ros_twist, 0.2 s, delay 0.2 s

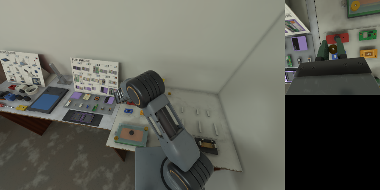R 549 260 916, 60 -10 -79, -16 -99 0, 24. Base. Camera 17 164 1583, 64 -2 -77, -4 -100 0

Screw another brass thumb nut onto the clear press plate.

twist: {linear: {x: -0.220, y: 0.043, z: 0.000}, angular: {x: 0.00, y: 0.00, z: 0.10}}
gripper: {position: 0.014}
cmd_vel: {linear: {x: 0.000, y: 0.000}, angular: {z: 0.00}}
